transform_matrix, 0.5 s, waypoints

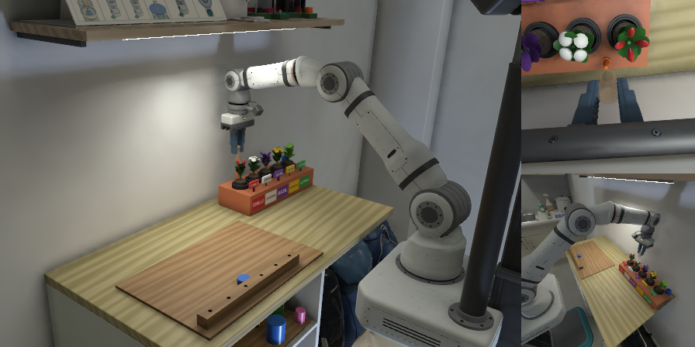R 736 -72 182, 0 0 -100, 3 100 0, 20. Base. Camera -215 1119 665, 55 -76 -35, -80 -59 3
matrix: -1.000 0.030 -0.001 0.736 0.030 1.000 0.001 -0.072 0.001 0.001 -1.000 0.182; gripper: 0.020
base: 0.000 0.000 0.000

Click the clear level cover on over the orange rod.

matrix: -0.999 0.039 0.001 0.738 0.039 0.999 -0.002 -0.075 -0.001 -0.002 -1.000 0.158; gripper: 0.008
base: 0.000 0.000 0.001
